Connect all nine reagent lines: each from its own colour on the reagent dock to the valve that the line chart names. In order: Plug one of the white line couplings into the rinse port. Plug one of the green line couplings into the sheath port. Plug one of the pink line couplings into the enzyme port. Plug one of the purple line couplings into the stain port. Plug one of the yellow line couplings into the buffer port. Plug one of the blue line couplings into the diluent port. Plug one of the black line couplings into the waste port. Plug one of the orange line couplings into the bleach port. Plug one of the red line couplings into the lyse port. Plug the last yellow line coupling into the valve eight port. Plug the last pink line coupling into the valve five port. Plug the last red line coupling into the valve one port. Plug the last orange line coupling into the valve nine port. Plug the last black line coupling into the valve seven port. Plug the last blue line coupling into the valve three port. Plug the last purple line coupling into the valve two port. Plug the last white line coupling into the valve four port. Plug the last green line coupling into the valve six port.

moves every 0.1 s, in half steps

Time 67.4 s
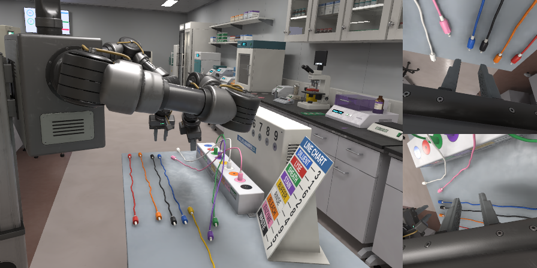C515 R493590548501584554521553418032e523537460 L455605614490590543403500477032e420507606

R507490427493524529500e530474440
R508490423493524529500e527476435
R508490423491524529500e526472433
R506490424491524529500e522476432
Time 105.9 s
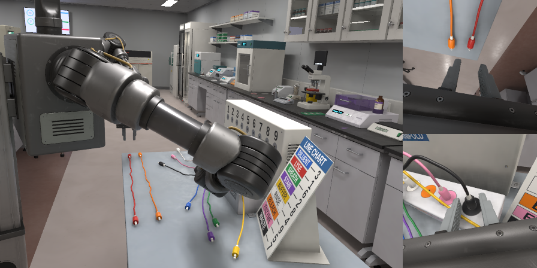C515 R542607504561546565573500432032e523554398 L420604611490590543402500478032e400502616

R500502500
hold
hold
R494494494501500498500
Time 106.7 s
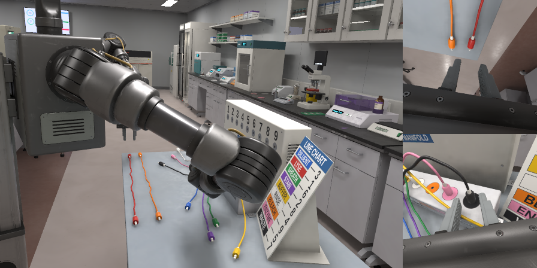C515 R538604500561545565573500432032e522554394 L420604611490590543402500478032e400502616

R459474457488498511500 L500500500
R462478467485498514500e523422487
R468486477484498518500e537394521
R473492479482500517500e546374547
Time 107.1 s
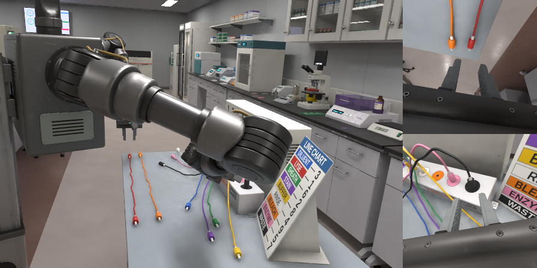C515 R528598492554557562575501433032e526540390 L420604611490590543402500478032e400502616

R476492477478498516500e543362579
R480490479477496513500e533366597
R484490484471494512500e520388606
R482490496467488510500e509402608
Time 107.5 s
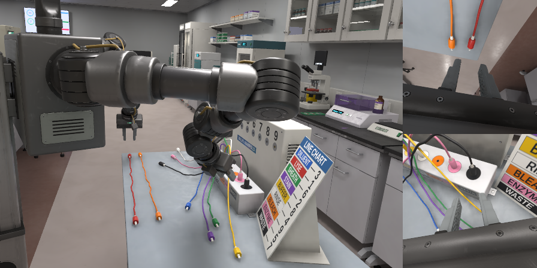C515 R523596488546571553577498436032e533515407 L420604611490590543402500478032e400502616

R481490506467484510500
R480492510466482508500
R480488517467482506500
R478488516466480508500
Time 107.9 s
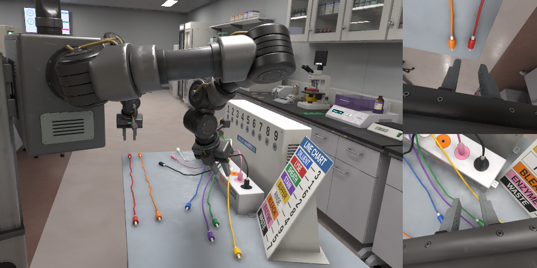C515 R518594490535585540585489449032e532500426 L420604611490590543402500478032e400502616

R476488515468480508500
R476488515470480507500
R474490515470478507500
R473490512470480507500
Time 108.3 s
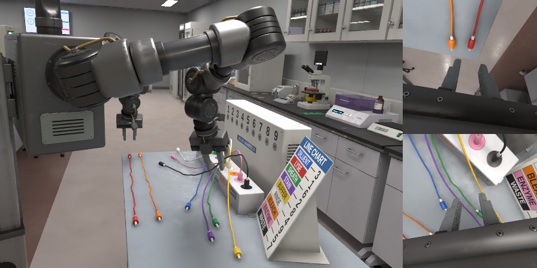C515 R513592494525594524593484466032e528491438 L420604611490590543402500478032e400502616

R466498508468480507500
R457510503468480507500
R447524495470480509500e476502572
R437534488470478509500e472510579
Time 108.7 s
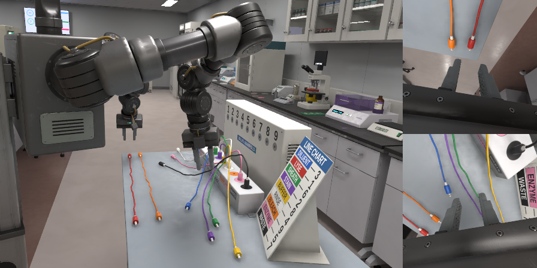C515 R504594494517598505597484484032e523488453 L420605611490590543402500478032e400502616

R434540483470478507500
R430542481470480507500
R430542481470480507500
R430542481470478507500
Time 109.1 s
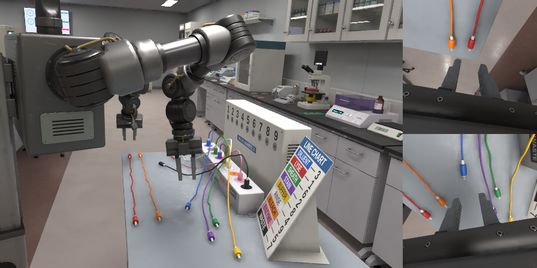C515 R490602491513598486599488503032e516495471 L420605611490590543402500478032e400502616

R430542481470478507500
R430540481470480507500
R436538483470482507500
R444534486475484506500
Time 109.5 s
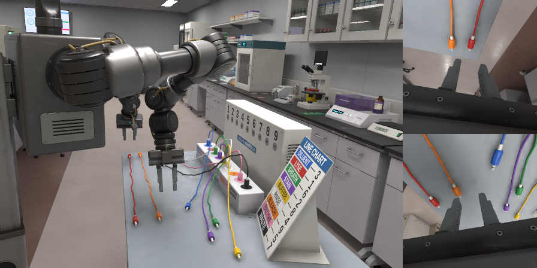C515 R475611487511593466598495520032e506505487 L420605611490590543402500478032e400502616

R456526488482486505500
R471516491488490504500
R485508495493496502500
hold
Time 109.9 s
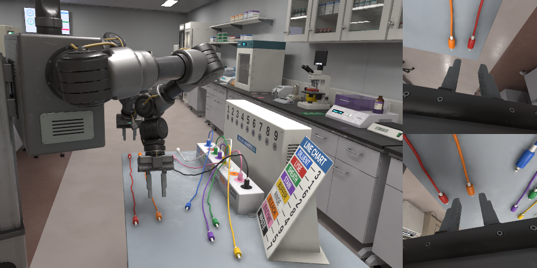C515 R468615485512590457596501527032e500511494 L420605611490590543402500478032e400502616

hold
R502502501
R501510496e499502502
R504520489
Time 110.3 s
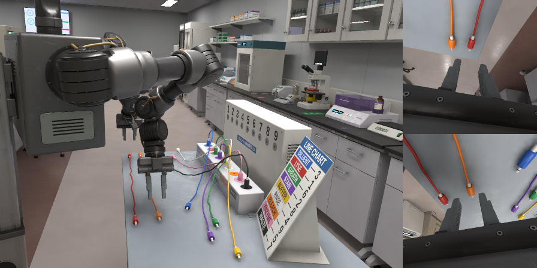C515 R468617484512590457596500527032e499512494 L420604611490590543402500478032e400502616

R507534484498500499500
R509544480
R508542482e511548491
R506536483e519554481
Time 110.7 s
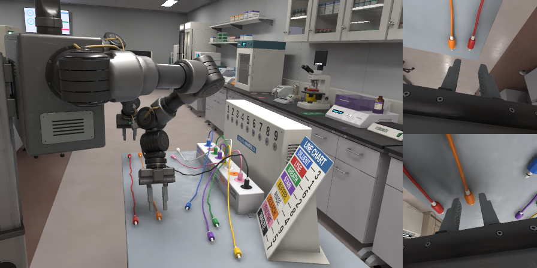C515 R470625480512589456596500527032e501520493 L420605611490590543402500478032e400502616

R502524486500502500500
R501516492
R501508496
hold
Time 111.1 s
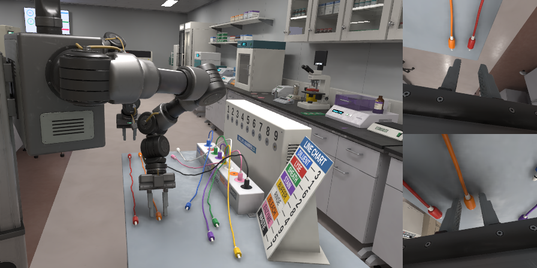C515 R470628479512589456597500526032e502525491 L420605611490590543402500478032e400502616

hold
R500498500500500500468
hold
R500500500
hold
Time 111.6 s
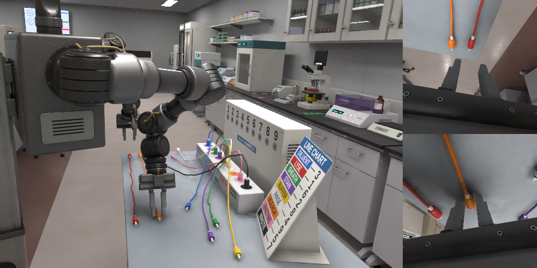C515 R470628479512589456597500526016e502525491 L420605611490590543402500478032e400502616

hold
hold
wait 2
R499492504
R498480508
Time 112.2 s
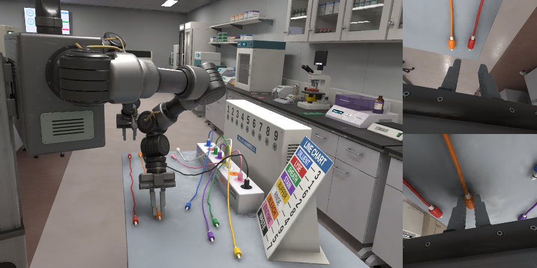C515 R470627480512589456597500526015e502525491 L420605611490590543402500478032e400502616

R498462512503500499500
R500446519504502499500
R506428527511504499500
R513416532516506497500
